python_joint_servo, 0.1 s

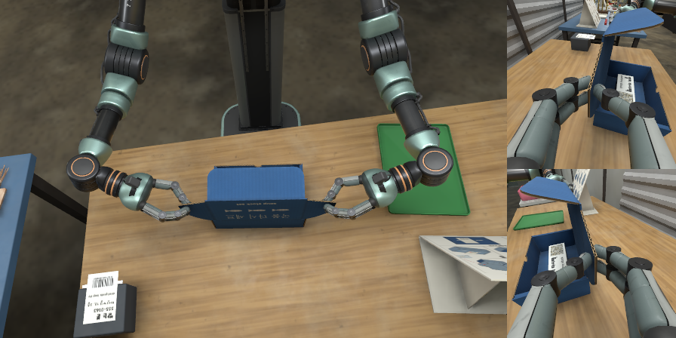R joints 31 17 60 87 -83 4, 633 -173 186, 27 92 -30, 96 -28 0, 0, tips 0 -7 145, 12 8 147, -12 9 147. L joints 35 16 54 86 -86 1, 639 166 186, 23 -93 -29, -97 -24 0, 0, tips 0 10 145, 12 -6 146, -12 -6 146. Torso joints 770. Base. Camera 904 24 922, -44 -4 -90, 1 100 -5
right.servo_j([0.548, 0.302, 1.043, 1.522, -1.454, 0.076])
right.gripper.move(0.000)
right.move_thumb(0.000, -0.007, 0.145)
right.move_index(0.012, 0.008, 0.147)
right.move_middle(-0.012, 0.009, 0.147)
left.servo_j([0.612, 0.279, 0.944, 1.500, -1.493, 0.025])
left.gripper.move(0.000)
left.move_thumb(0.000, 0.010, 0.145)
left.move_index(0.012, -0.006, 0.146)
left.move_middle(-0.012, -0.006, 0.146)
torso.move(0.770)
base.move(0.000, 0.000, 0.000)

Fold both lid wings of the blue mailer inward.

right.servo_j([0.495, 0.312, 1.124, 1.530, -1.413, 0.118])
right.move_thumb(0.000, 0.004, 0.140)
right.move_index(0.012, 0.001, 0.144)
right.move_middle(-0.012, -0.001, 0.143)
left.servo_j([0.548, 0.288, 1.048, 1.512, -1.445, 0.080])
left.move_thumb(0.000, 0.001, 0.141)
left.move_index(0.012, 0.001, 0.143)
left.move_middle(-0.012, 0.002, 0.143)
